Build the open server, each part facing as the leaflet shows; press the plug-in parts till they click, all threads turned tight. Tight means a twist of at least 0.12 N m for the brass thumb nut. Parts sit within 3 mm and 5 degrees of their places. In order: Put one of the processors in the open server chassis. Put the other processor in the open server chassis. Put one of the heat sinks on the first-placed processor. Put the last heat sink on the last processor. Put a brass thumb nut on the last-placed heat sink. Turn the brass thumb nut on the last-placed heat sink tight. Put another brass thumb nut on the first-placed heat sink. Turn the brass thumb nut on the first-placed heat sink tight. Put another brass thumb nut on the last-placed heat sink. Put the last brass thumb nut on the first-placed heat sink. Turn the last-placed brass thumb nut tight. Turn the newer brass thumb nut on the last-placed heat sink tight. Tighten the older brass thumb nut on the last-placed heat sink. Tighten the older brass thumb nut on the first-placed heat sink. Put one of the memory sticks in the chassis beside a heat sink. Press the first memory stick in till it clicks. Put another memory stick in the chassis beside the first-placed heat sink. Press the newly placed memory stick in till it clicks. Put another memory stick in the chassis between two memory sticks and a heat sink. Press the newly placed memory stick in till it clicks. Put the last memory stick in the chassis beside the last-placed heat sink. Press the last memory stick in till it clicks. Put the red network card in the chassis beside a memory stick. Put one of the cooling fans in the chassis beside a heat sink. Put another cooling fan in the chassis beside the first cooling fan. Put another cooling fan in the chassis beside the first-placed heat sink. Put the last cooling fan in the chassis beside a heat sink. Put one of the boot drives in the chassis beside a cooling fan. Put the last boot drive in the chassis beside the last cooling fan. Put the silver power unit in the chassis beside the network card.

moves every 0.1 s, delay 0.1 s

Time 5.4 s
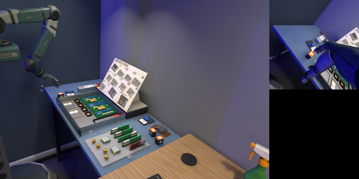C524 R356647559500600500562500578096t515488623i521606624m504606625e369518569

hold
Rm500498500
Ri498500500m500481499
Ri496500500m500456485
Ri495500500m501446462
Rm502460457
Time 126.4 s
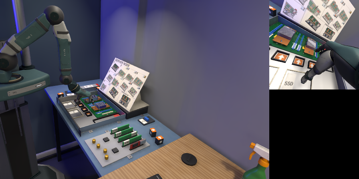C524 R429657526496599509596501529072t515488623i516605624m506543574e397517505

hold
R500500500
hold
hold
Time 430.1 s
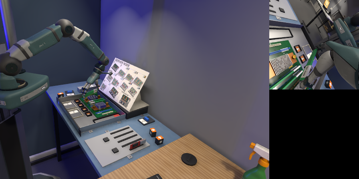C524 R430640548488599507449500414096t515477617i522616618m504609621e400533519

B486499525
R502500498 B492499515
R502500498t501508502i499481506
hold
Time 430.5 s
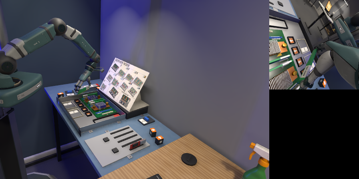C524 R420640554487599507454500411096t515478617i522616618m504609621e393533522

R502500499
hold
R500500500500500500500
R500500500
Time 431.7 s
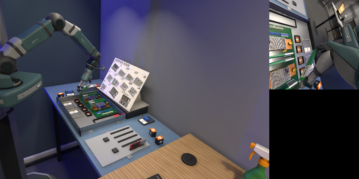C524 R426637550477593529478524405096t515478617i522617618m504609622e394523513

R516500491519476500500
R516500491518476498500
R516501492517475496500
R516500493516474495500
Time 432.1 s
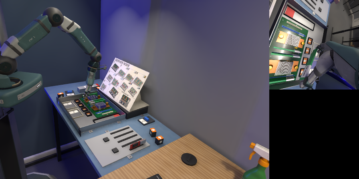C524 R432636547467584542508547412096t515478617i522617618m504609622e395517505

R516500493514474494500
R515500493513473492500
R515500493511473491500
R515499494510473490500
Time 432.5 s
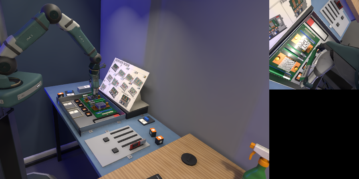C524 R439636544458580544546560434096t515478617i522617618m504609622e395514500

R516499494508473489500
R515499494507473488500
R514500493505473487500
R514499494504473486500
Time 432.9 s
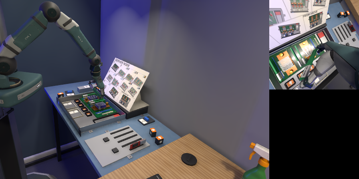C524 R446636541456584533579553470096t515478617i522617618m504609622e396512496

R514499494502473485500
R513498494501474485500
R512499494500474484500
R512499494498474483500
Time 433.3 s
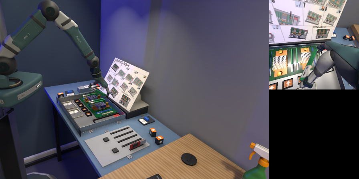C524 R452636538466592518594533506096t515478617i522617618m504609622e395510493

R512499494497475483500
R512500495496476483500
R512506495495476482500
R511515495494477482500
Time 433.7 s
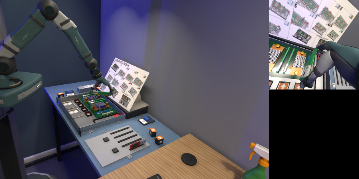C524 R457637535484599505593514535096t515478617i522617618m504609622e396510492

R508533495495482485500
R506547496496488489500
R503548498498494494500
R501540499499498498500
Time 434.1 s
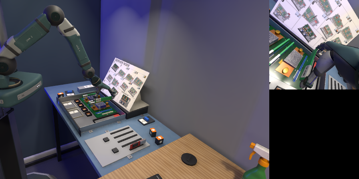C524 R461652533503600496583500556096t515478617i522617618m504609622e406522497

R500523499500499499500
hold
R500500500
hold
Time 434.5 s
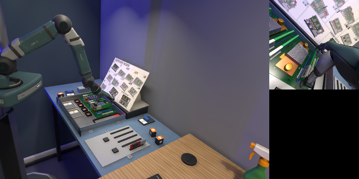C524 R461660533505600495582499557096t515478617i522617618m504609622e409526499

hold
hold
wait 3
R502500498
R504501496499501501500
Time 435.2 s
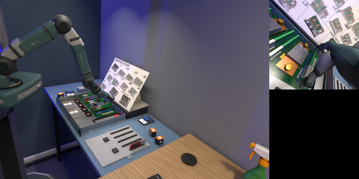C524 R461660532505600495582499557096t515478617i522617618m504609622e409526499

R504501496
R502502498
R500504500
R499506500
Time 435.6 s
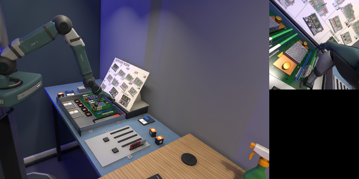C524 R462661531504600494583500556096t515478617i522617618m504609622e410527498

R499507500
R500507500
R500506500
R501506500499500502500
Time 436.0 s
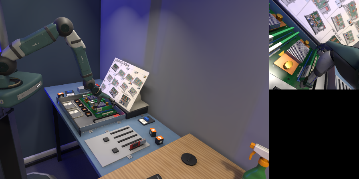C524 R462664532503600494583500556096t515478617i522617618m504609622e411530499

R501505500497500505500
R502504501496500507500
R502504501497500505500
R501504500498500503500
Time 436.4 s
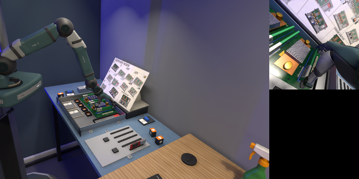C524 R463665532497600491582507556096t515478617i521617618m504609622e411530499

hold
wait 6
Rt499504502i500490504
Rt499500500i500500501
Rt500498499i500502499m500502499
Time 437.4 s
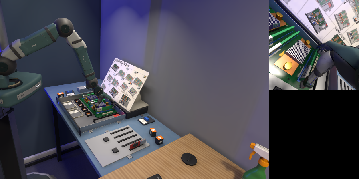C524 R463665532497600491582508556096t515477617i521617618m504609622e411530499

Rt501496497i500503497m500505497
R501502499i500502497m500505497
Rt499498498i500502498
Rt499499499i500501500
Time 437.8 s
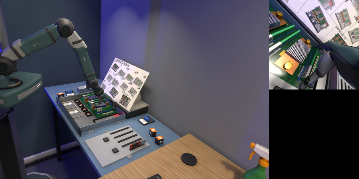C524 R463666532496599490582509556096t516473614i521621614m504613619e411531499

Rm500503499
R501493500
R501480500m500503498
R493475496501502500500t500501500
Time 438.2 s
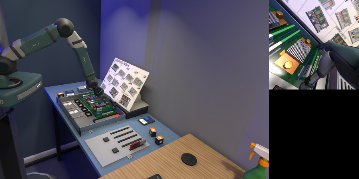C524 R463664532496599490582509556096t515472614i521621615m504615618e410528499

R478482487503504501500m499500500
R470493482504506501500i500500499m500503499
R471501482504506501500i500499500m500504499
R479505487503505501500t501499500
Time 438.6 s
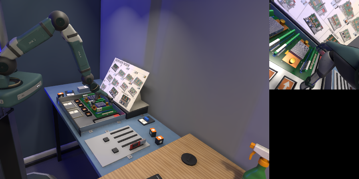C524 R453657527495600495586507551096t514474614i521621615m504617617e405521496

R490504494m500502500
hold
R500500500m500501500
hold
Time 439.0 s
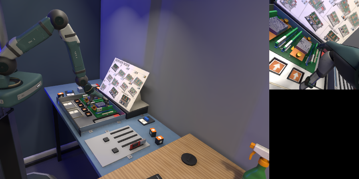C524 R449659524494600497587507548096t515473615i521620615m504621617e405521496

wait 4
R500506499
R500513498
R499516498
R498515498
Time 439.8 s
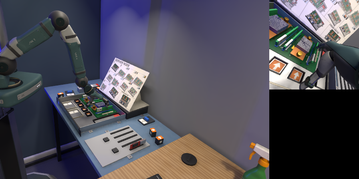C524 R450662524494600497587506548096t515473615i521621614m504621617e408524497

R497517497
R498521497i500496503
R498524496i500492505
R499526496i500490506
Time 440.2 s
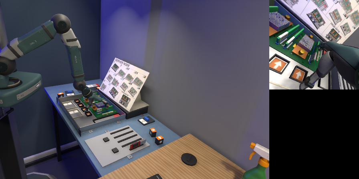C524 R448666524500600500588500548096t515473614i520631608m504621617e410528498

R499523496i501484510
Ri502479513
Ri502475515
R501514498i503472516
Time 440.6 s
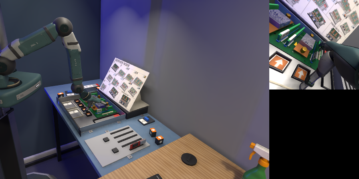C524 R448668524503600502588496548096t515473614i519634605m504621617e411530499

R502504499i503469517
R504492500i503467517
R503484500i502468514
R501480499i501472510
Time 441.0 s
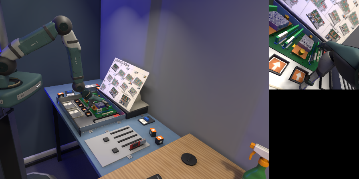C524 R450664525500600500588500548096t515473615i522619616m504621617e408524497

R499486498i500483505
R501494499i499509497
R501499500i499520493
Ri499519493
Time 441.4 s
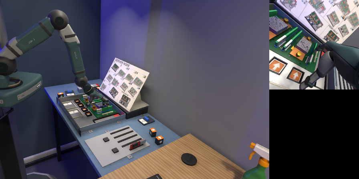C524 R450659524495600497587506548096t515474615i522605621m504621617e406521496

Ri499511495
hold
hold
hold
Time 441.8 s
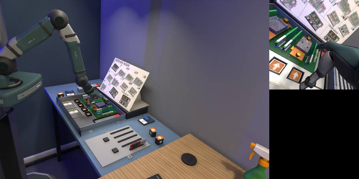C524 R450659524494600497587507548096t515473615i521620615m504621617e406521496

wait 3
R501493500
R500487500
R500490499
hold
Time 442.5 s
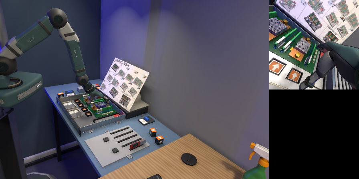C524 R450655524494600497587507548096t515473615i521620615m504621617e404518494

R500500500
hold
hold
Rt500501501i499498502m500493501
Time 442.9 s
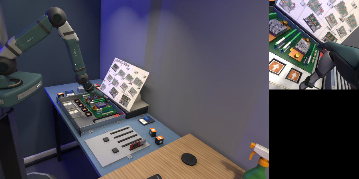C524 R450655524494600497587507548096t515473615i521620615m504621617e404518494

Rt501505504i497494505m500467502
Rt500510507i495489507m501435482
Rt501512507i495488507m502437462
Rt502509504m502462460
